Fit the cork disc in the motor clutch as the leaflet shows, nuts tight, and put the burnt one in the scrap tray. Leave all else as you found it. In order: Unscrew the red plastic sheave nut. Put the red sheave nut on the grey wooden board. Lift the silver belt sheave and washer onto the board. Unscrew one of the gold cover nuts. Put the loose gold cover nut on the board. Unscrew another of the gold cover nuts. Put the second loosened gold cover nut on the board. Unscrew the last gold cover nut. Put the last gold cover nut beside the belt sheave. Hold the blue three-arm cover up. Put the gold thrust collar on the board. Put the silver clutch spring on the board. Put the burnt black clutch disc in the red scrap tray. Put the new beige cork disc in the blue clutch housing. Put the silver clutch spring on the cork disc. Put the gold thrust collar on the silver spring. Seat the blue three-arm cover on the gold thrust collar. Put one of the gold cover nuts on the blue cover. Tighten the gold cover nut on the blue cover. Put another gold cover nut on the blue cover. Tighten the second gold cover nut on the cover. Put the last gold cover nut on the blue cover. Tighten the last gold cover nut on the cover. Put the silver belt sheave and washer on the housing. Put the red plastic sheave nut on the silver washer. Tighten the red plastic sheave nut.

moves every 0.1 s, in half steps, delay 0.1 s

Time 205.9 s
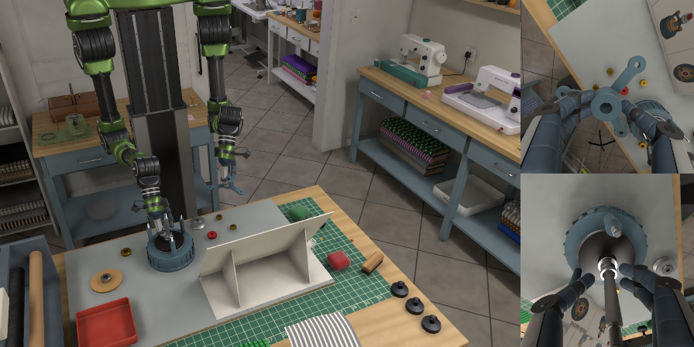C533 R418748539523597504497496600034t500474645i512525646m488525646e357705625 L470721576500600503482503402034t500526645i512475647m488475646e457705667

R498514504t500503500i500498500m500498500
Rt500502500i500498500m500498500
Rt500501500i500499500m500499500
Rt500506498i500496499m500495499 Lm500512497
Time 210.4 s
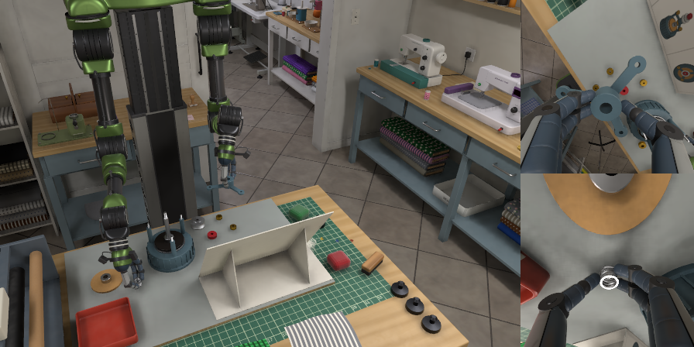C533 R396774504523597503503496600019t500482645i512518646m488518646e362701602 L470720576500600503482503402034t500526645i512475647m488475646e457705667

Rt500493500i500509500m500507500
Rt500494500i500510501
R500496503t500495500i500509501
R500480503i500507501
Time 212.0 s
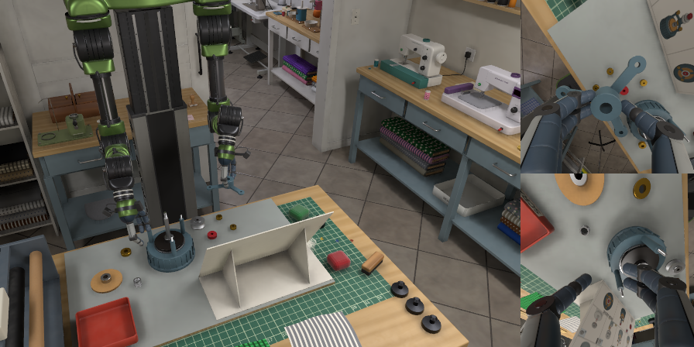C533 R405732518523597504499496600044t500469645i512530647m488530646e362703611 L470721576500600503482503402034t500526645i512475647m488475646e457705667

R553436587504498499500
R549452577
R540470564503498500500
R527492544
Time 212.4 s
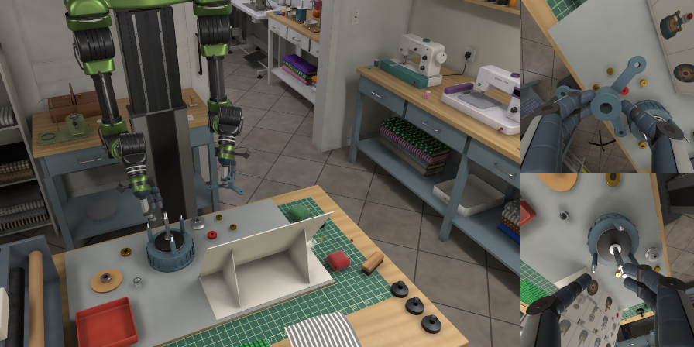C533 R413720533523597505498495600044t500469645i512530647m488530646e362704615 L470721577500600503482503402034t500526645i512475647m488475646e457705667

R515506525
R507510510
R501508504
hold
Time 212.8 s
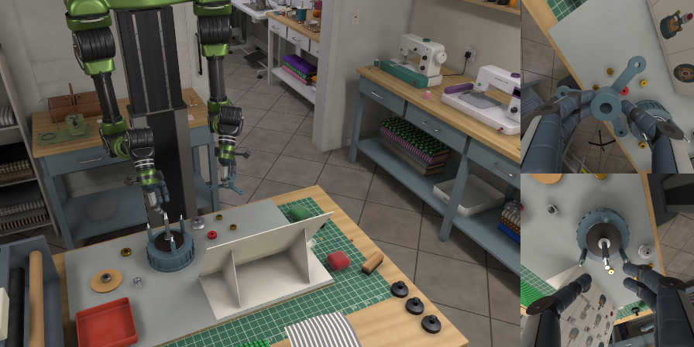C533 R417720539523597506498494600044t500469645i512530647m488530646e362704618 L470721577500600503482503402034t500526645i512475647m488475646e457705667

hold
hold
R500516503
R499536501
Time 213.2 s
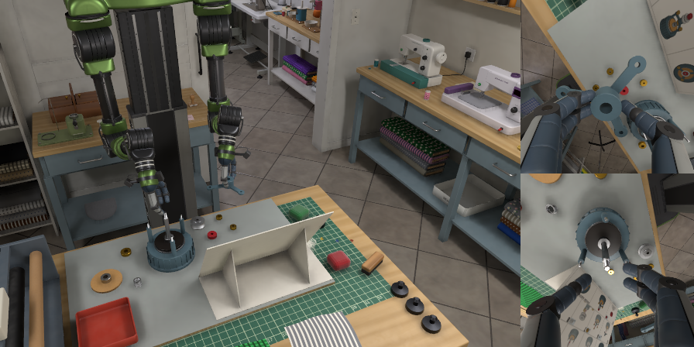C533 R417721539523597506498494600044t500469645i512530647m488530646e362704618 L470721576500600503482503402034t500526645i512475647m488475646e457705667

R497556503
R497568503
R500572503
R500574503
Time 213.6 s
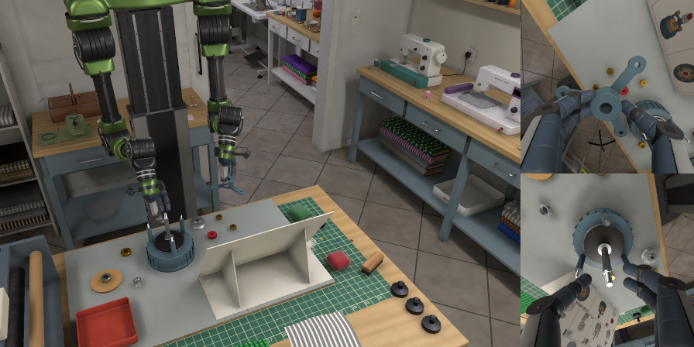C533 R417731539523597507497494600044t500469645i512530647m488530646e360705621 L470721577500600503482503402034t500526645i512475647m488475646e457705667

R500574503
R499574501
R499574501
R499570501
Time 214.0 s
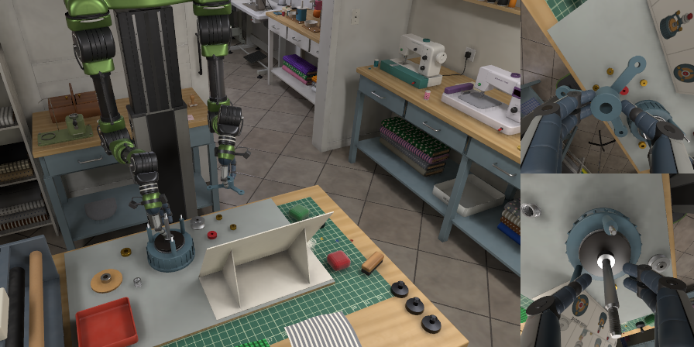C533 R417745539523597507497494600044t500469645i512530647m488530646e358705624 L470721577500600503482503402034t500526645i512475647m488475646e457705667

R499556501499500499500
R500540503t500503500i500496500m500496500
R500522503t500511500i500488500m500489500
R500512503t500511500i500488500m500489500
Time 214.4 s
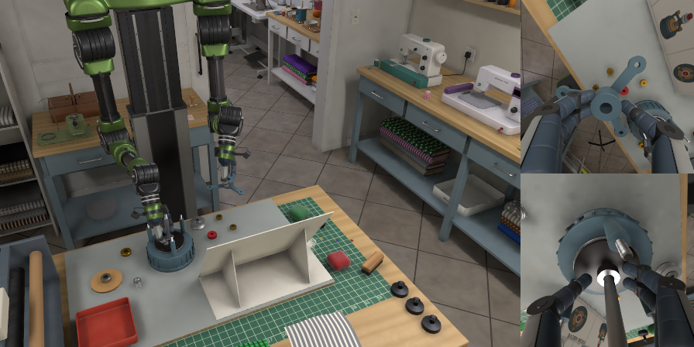C533 R417755539523597507497494600040t500471645i512528647m488528646e357705625 L470721576500600503482503402034t500526645i512475647m488475646e457705667

Rt500510500i500490500m500490500
R497502503t500501499i500499499m500498499
Rt500507497i500495498m500494498
Rt500513494i500491496m500489496
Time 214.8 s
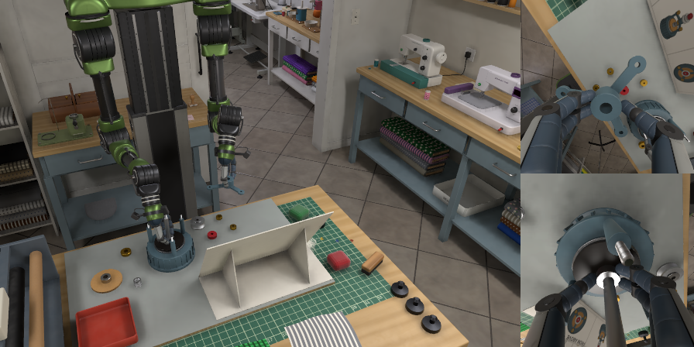C533 R417755539524597506497494600027t500478645i512520646m488523647e357705626 L470721577500600503482503402034t500526645i512475647m488475646e457705667

hold
R499498501t500514495i500490497m500487496
R499480501
R499460501t500511497i500492498m500488497
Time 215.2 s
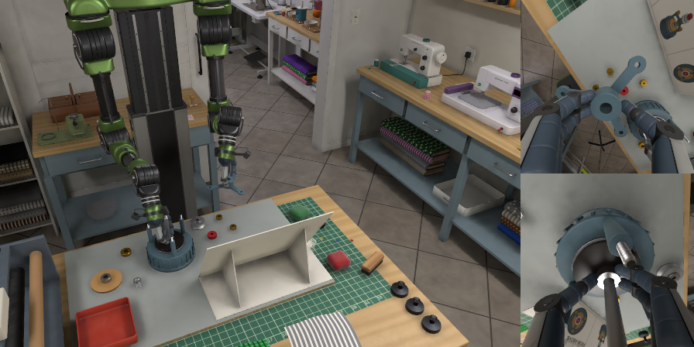C533 R417755539523597507497494600024t500479644i512519646m488522646e357705626 L470721576500600503482503402034t500526645i512475647m488475646e457705667

R499440501t500509497i500493498m500490497
R500430503i500494498
R500426503t500510497i500493498m500489497
R499426501t500512496i500491497m500488496
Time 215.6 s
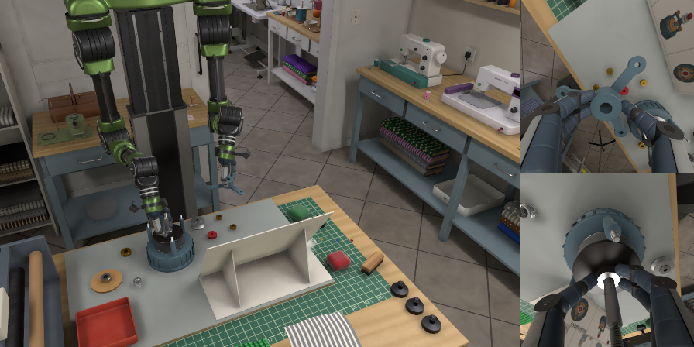C533 R417745539523597506497494600025t500479644i512519646m488522646e357705625 L470721576500600503482503402034t500526645i512475647m488475646e457705667

R499428501t500514495i500490497m500486496
R499428501
R499428501
R500428500
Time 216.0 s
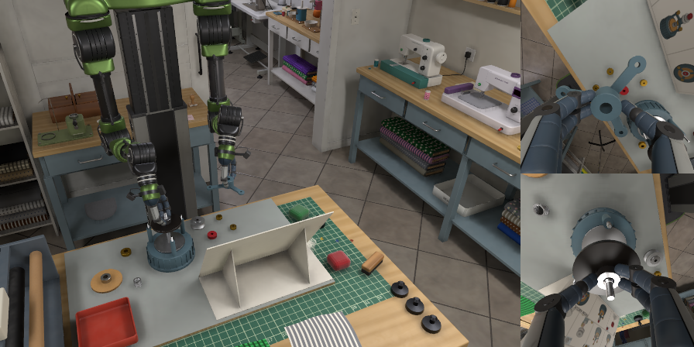C533 R417733539523597506497494600024t500479644i512519646m488522647e359705623 L470721576500600503482503402034t500526645i512475647m488475646e457705667

R499428499
R496432496500502500500
R488446478500508500500
R478464458500512500500
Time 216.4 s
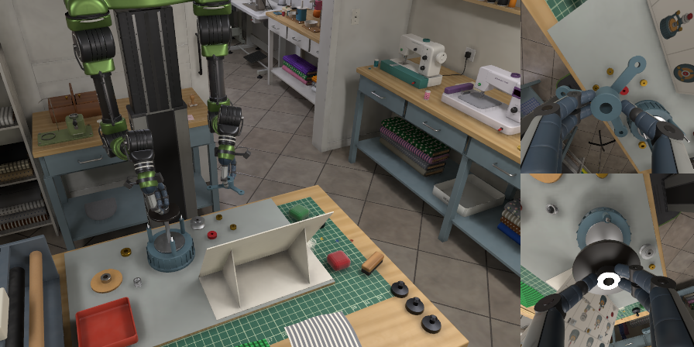C533 R417721538524597506498494600024t500479644i512519646m488522647e362704618 L470721576500600503482503402034t500526645i512475647m488475646e457705667

R465486429500516500500
R453504408500520500500
R446522395500524500500
R445532393500526500500
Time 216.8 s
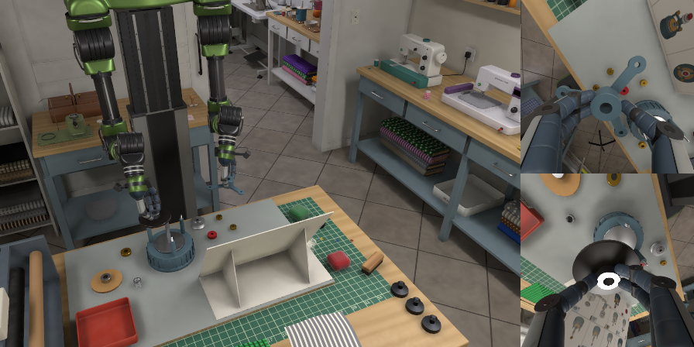C533 R411719524524597504509494599024t500479644i512519646m488522647e364703611 L470721577500600503482503402034t500526645i512475647m488475646e457705667

R445540393500526500500
R446544395499524501500
R446548395499524501500
R446550397499526501500
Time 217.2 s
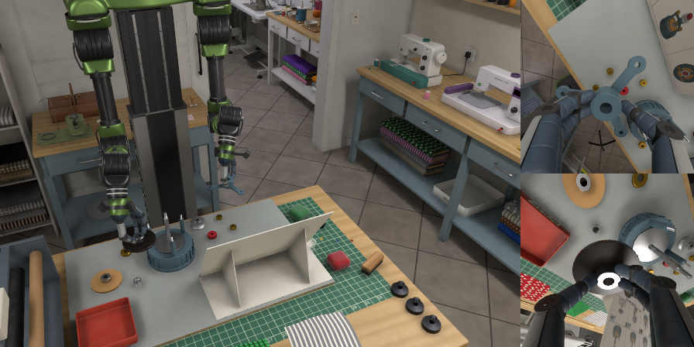C533 R401727504524597501524493597024t500479644i512519646m488522647e365700600 L470721576500600503482503402034t500526645i512475647m488475646e457705667

R446552397497526500500
R449554397497526500500
R450558399499526501500
R450560402499526501500
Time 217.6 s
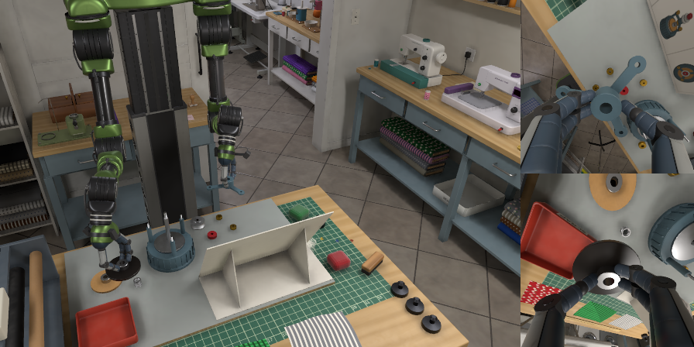C533 R392736485524597497539493592024t500479644i512519646m488522647e365695588 L470721576500600503482503402034t500526645i512475647m488475646e457705667

R453562405497524500500
R455560413497522500500
R467550435497518500500
R478538458499514501500
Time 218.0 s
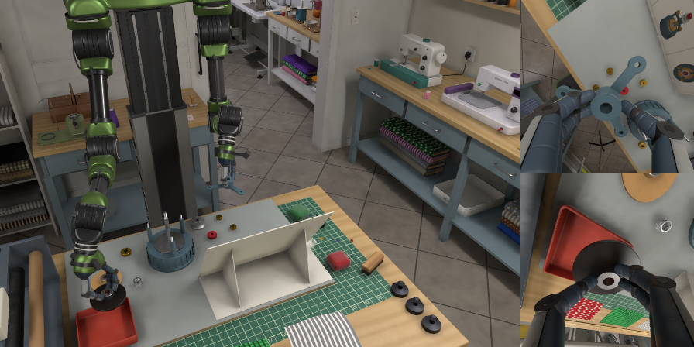C533 R384748467524597494552492585024t500479644i512519646m488522647e365686573 L470721576500600503482503402034t500526645i512475647m488475646e457705667

R489522480
R495510491497504503500
hold
R501498501
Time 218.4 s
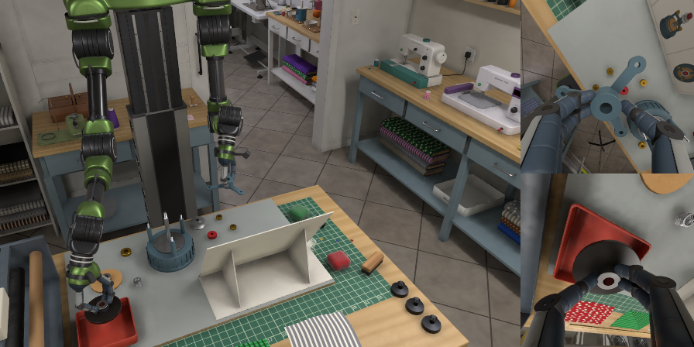C533 R382753463523597492556493583024t500479644i512519646m488522647e365681566 L470721576500600503482503402034t500526645i512475647m488475646e457705667

hold
hold
Rt500513496m500485495
hold
hold
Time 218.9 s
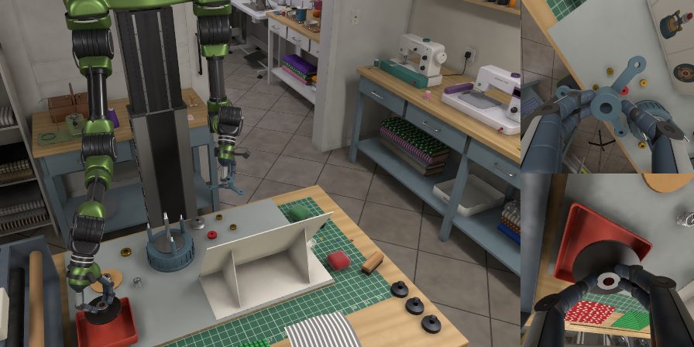C533 R382753463522597492556494583024t500479644i512519646m488522647e365680566 L470721576500600503482503402034t500526645i512475647m488475646e457705667

hold
hold
R501496504
hold
R501494504
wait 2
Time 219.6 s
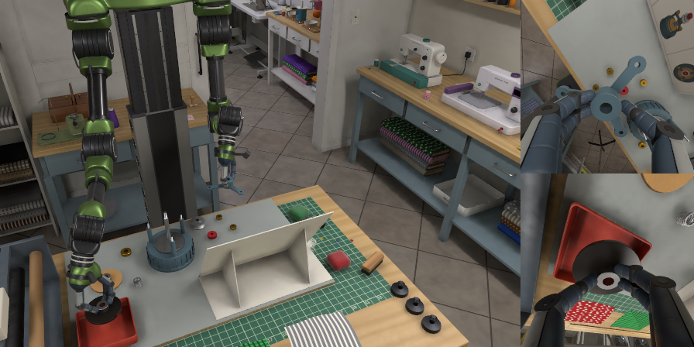C533 R382753463522597492556494583024t500479645i512518646m488522647e365681566 L470721576500600503482503402034t500526645i512475647m488475646e457705667

hold
R500498503
R500506503e500506494 L500508503i500511497m500511498e500510497
R500520503e500520494 L500522503e500524497
R500532503e500532497 L500534503e500536497
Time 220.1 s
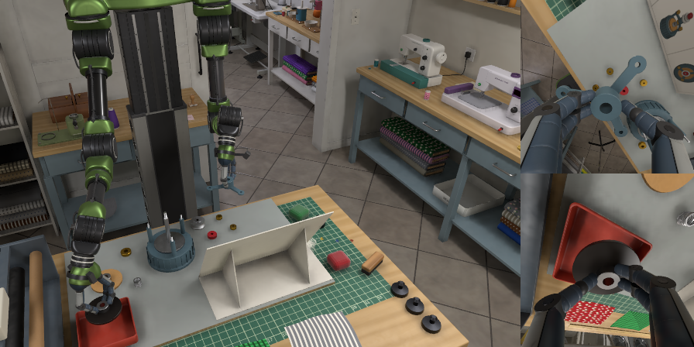C533 R382754463522597492556494583024t500479645i512518646m488522647e365681566 L470722576500600503482503402034t500526645i512475647m488474647e457705667

R500530503e500532497 L500532503e502536496
R500516503i500492498e502520496 L501518501e502522496
hold
hold
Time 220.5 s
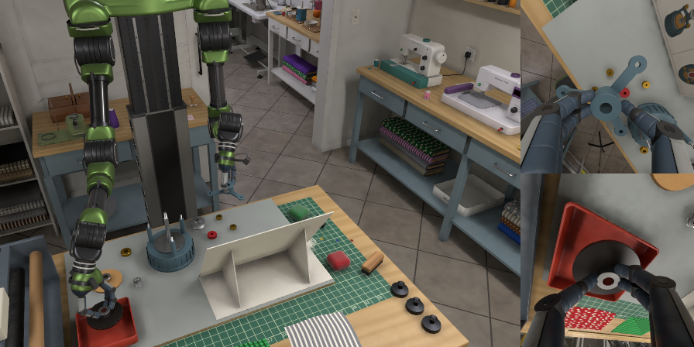C533 R382759463522597492556494583024t500479645i512519646m488522647e365687566 L470727576500600503482503402034t500526645i512475647m488474647e457711667

hold
hold
hold
R500514503
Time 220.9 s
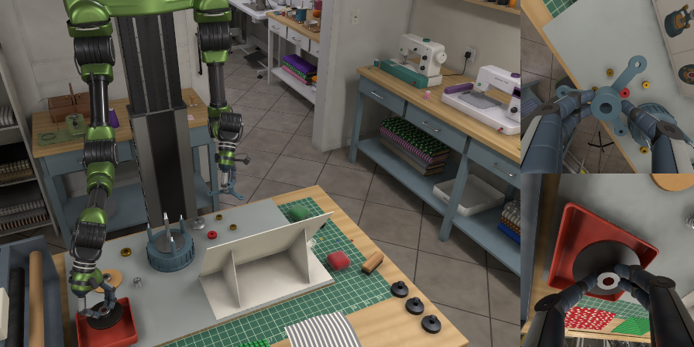C533 R382759463522597492556494583024t500479645i512519646m488522647e365687566 L470727576500600503482503402034t500526645i512475647m488474647e457711667

R500534503500500497500
R501548504
R500548503
R501540504500502500500
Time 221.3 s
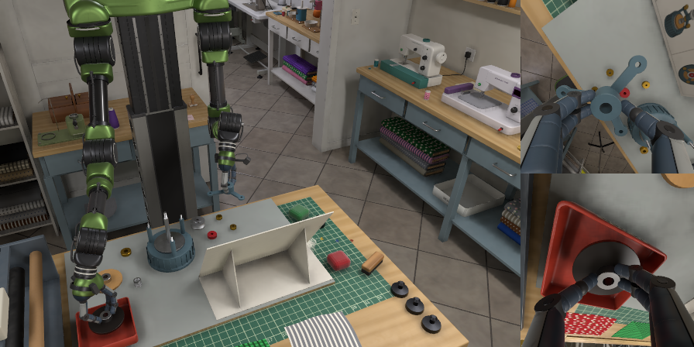C533 R382765463524597492556493583024t500479645i512519646m488522647e365685565 L470727576500600503482503402034t500526645i512475647m488474647e457711667

R500528503t500510497i500494498m500489496
R501514504500498500500t500504499i500498499m500496499
R498504504500496500500t500499500i500501500m500501500
R500498506500496500500t500498500i500502500m500502500
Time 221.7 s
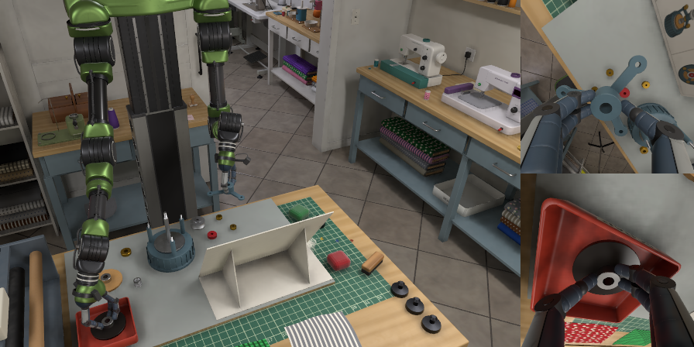C533 R382771463524597492556493583025t500478645i512519646m488522647e366681561 L470727576500600503482503402034t500526645i512475647m488474647e457711667

Rt500497500i500503500m500503500
Rt500496500i500504500m500504500
Rt500491500i500509500m500506500
Rt500490501i500508500m500505500 L500498503
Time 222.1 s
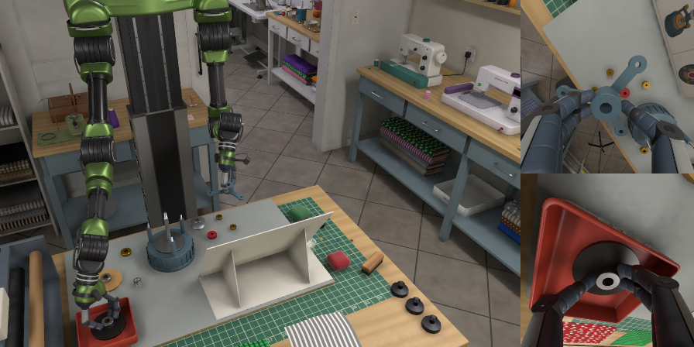C533 R382771463524597493555493583033t500475645i512523646m488526647e366681561 L470727576500600503482503402034t500526645i512475647m488474647e457711667

R498496504t500490501
R498482504t500492501
R498464504
R500446503t500501500
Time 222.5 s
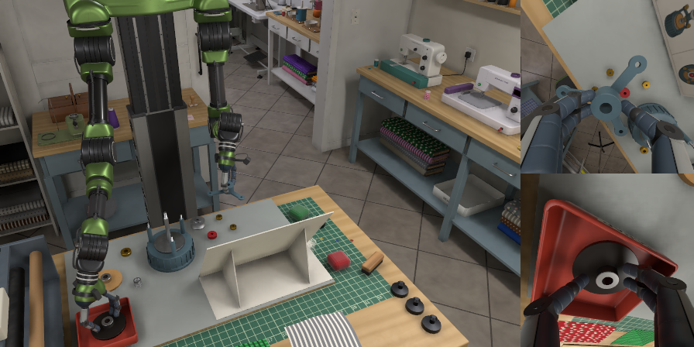C533 R382769463523597493555493583049t500464646i512530646m488530647e366682561 L470727576500600503482503402034t500526645i512475647m488474647e457711667

R498440507t500504500
R495452524500496500500t500505500
R487468545500490500500
R477480576500484500500
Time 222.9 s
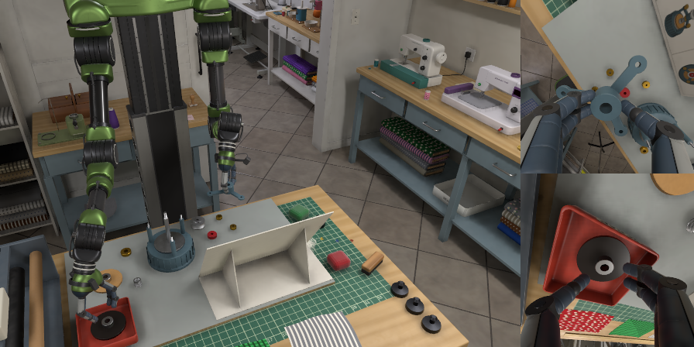C533 R381760465523597493554493584046t500467646i512530646m488530647e365688567 L470727576500600503482503402034t500526645i512475647m488474647e457711667

R468484598500480500500
R464488615500476500500 Lm500512497
R461492620500474500500
R461496623500474500500
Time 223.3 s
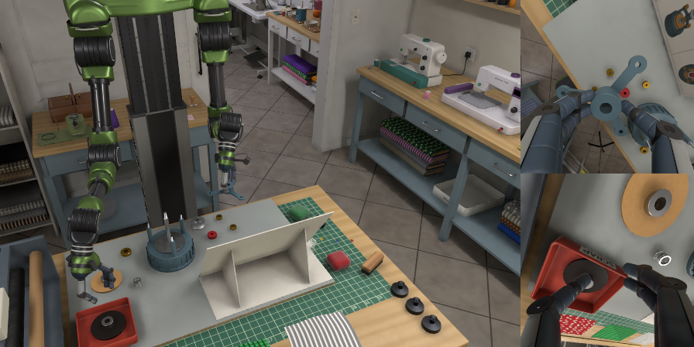C533 R375758482524597495543494590045t500468646i512530646m488530647e360700584 L470727576500600503482503402034t500526645i512475647m488474647e457711667

R461500620500476500500
R466504605500478500500
R475506585501482499500
R484512556501488499500
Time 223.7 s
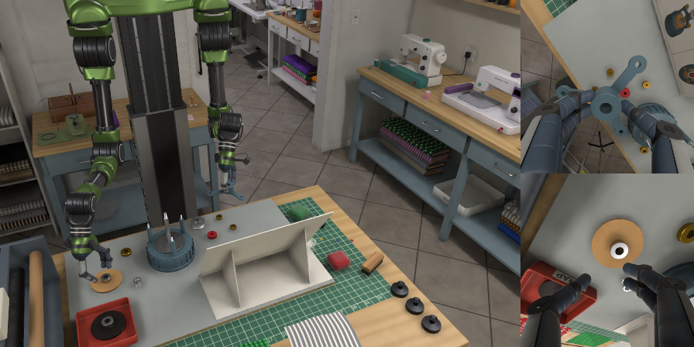C533 R368758502524597498529494595045t500468646i512530646m488530647e356708605 L470727577500600503482503402034t500526645i512475647m488475647e457711667

R492518532
R497516514500496500500
R498510507
R498504504
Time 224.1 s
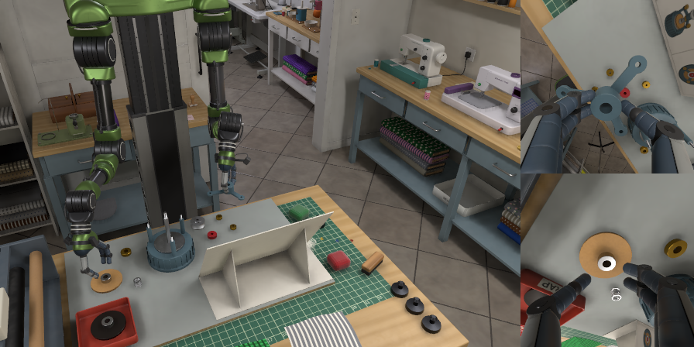C533 R367761508525597500525494597045t500468646i512530646m488530647e355710611 L470727576500600503482503402034t500526645i512475647m488475647e457711667

hold
hold
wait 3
R500498500
hold
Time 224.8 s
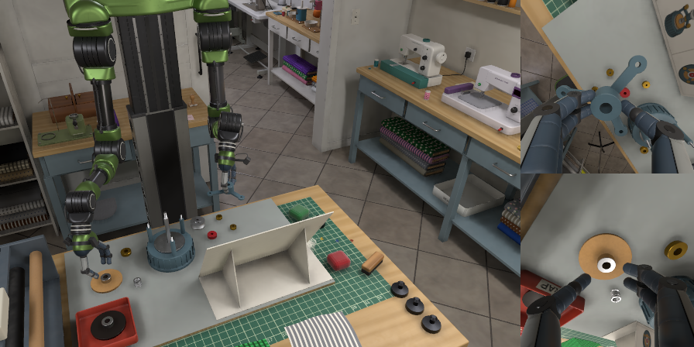C533 R367761508525597500525494597045t500468646i512530646m488530647e355710612 L470727576500600503482503402034t500526645i512475647m488475647e457711667

hold
hold
R503512500
R504526499
R504540499
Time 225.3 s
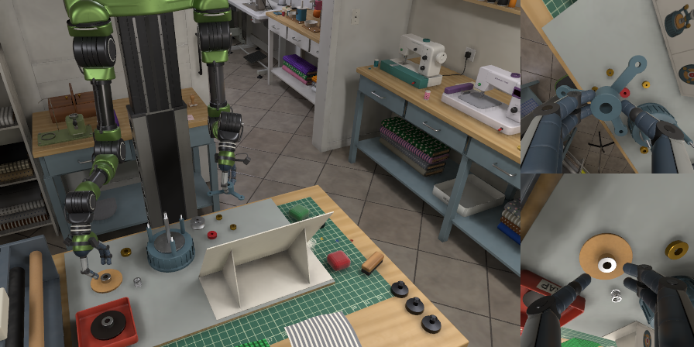C533 R367762508525597500525494597045t500468646i512530646m488530647e355710611 L470727576500600503482503402034t500526645i512475647m488475647e457711667

R503544500
R501540501
R500530503t500505500i500496500m500495500
R500516503t500512500i500488500m500488500
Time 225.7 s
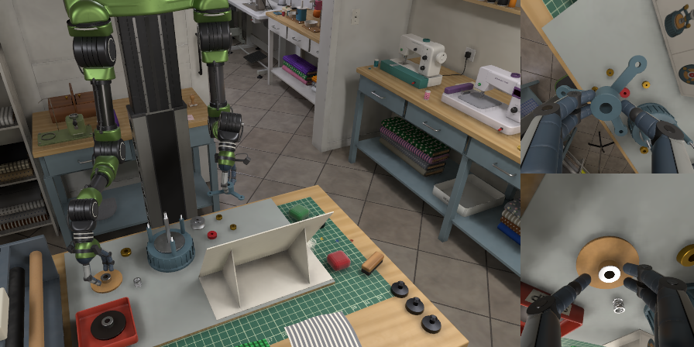C533 R367770507525597500525494597045t500468646i512530646m488530647e355710611 L470727576500600503482503402034t500526645i512475647m488475647e457711667

R500508503t500512500m500488500
Rt500505499i500496500m500499499
Rt500503498i500499499m500496498
Rt500507496i500495497m500491496
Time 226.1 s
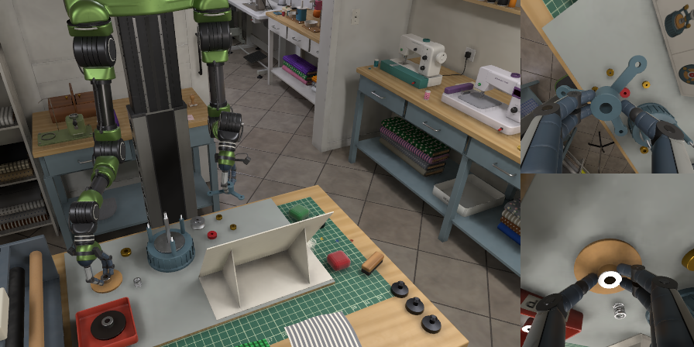C533 R367772507525597500525494597027t500479646i512522647m488524648e355710611 L470727577500600503482503402034t500526645i512475647m488475647e457711667

Rt500512495i500492497m500488496
Rt500510496
Rt500512497i500490498m500486497
R499490501e500490500 L500488503e500490500
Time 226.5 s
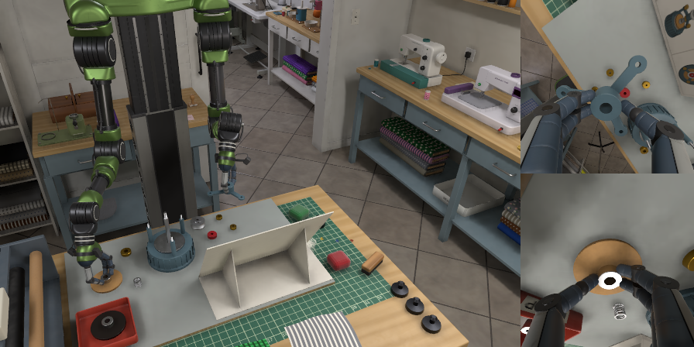C533 R367772507525597500525494597025t500480644i512521645m488523646e355710610 L470727576500600503482503402034t500526645i512475647m488475647e457711667

R499474501t500510497i500492498m500488497e500476500 L500474503e500476500
R500462503t500509497i500494498m500490497e500464500 L500462503e500464500
R500462503t500511496i500493498m500489497e501464499 L500464503e500464500
R500474503t500510496 L500478503
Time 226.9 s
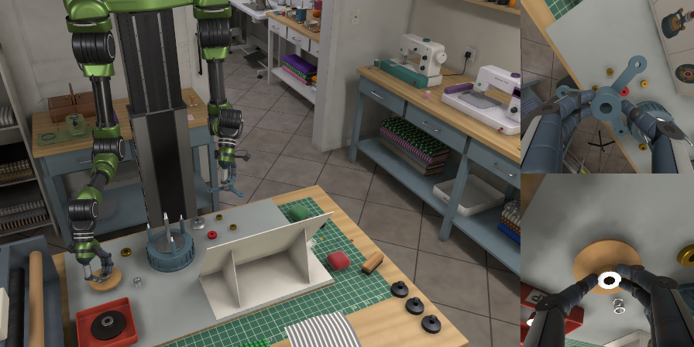C533 R367768507525597500525494597025t500480644i512520646m488523647e355706611 L470722576500600503482503402034t500526645i512475647m488475647e457708667

Rt500512495i500492497m500488496 L500490503
Ri500491497m500487496
hold
hold
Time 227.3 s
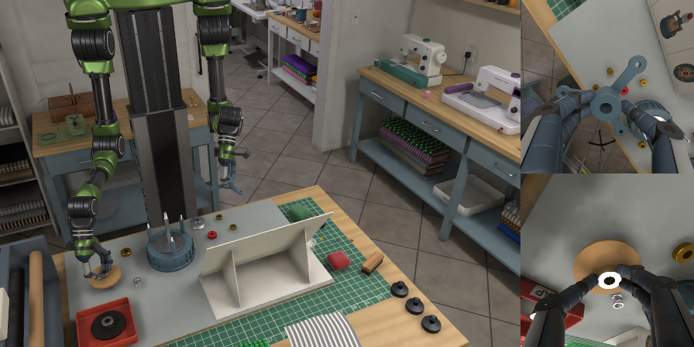C533 R367766507525597500525494597024t500480644i512520646m488523647e355703611 L470721576500600503482503402034t500526645i512475647m488475647e457705667

hold
R503474506500498500500
R507448507500496500500
R518416513500492500500
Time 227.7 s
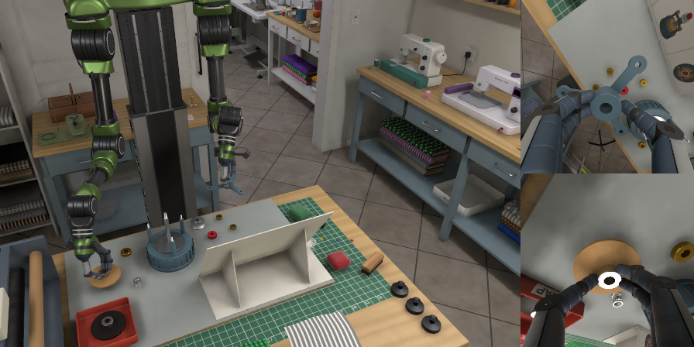C533 R367764507525597500524494597024t500480644i512520646m488523647e355704611 L470721576500600503482503402034t500526645i512475647m488475647e457705667

R530396521500490500500
R547386530500488500500
R559386538500488500500
R572394545500486500500
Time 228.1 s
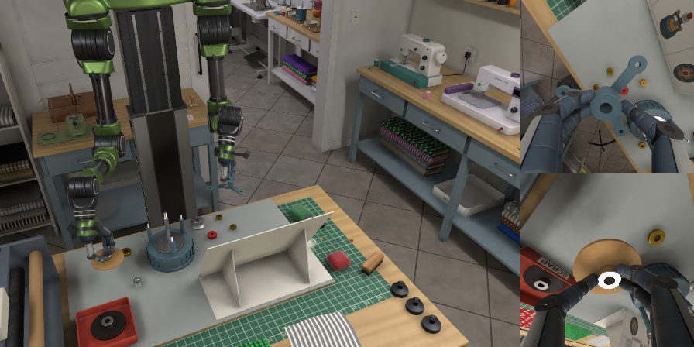C533 R373746511524597501518494598024t500480644i512520646m488523647e356704613 L470721576500600503482503402034t500526645i512475647m488475647e457705667

R580402551500486500500
R587412556501486499500
R591418557503488500500
R597426561503488500500
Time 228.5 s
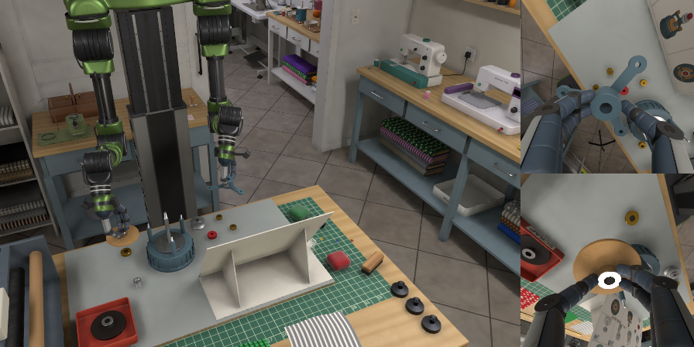C533 R387729520524597503510495599024t500480644i512520646m488523647e358704615 L470721576500600503482503402034t500526645i512475647m488475647e457705667

R601432562501488499500
R602440564501486499500
R599448563500486500500 Lm500513496
R587464556500488500500
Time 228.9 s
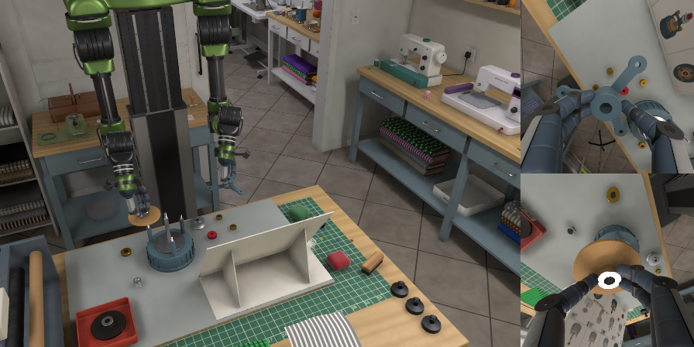C533 R405718531523597505503494600024t500480644i512520646m488523647e361704615 L470721576500600503482503402034t500526645i512475647m488475647e457705666

R569480545501492499500
R544500530
R523512517501498499500
R508514509
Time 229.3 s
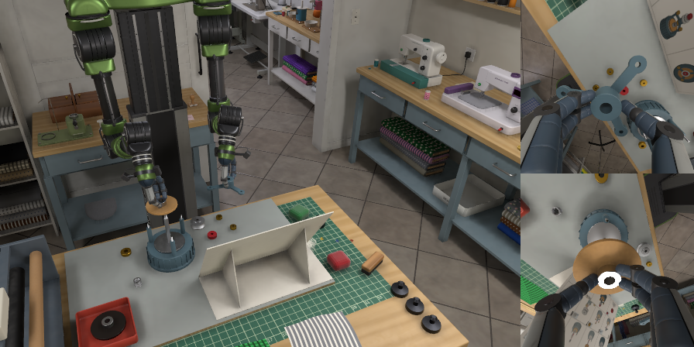C533 R417715538523597506498494600024t500480644i512520646m488523647e363704615 L470721576500600503482503402034t500526645i512475647m488475647e457705666

R501508504
R500504503
hold
L500498503
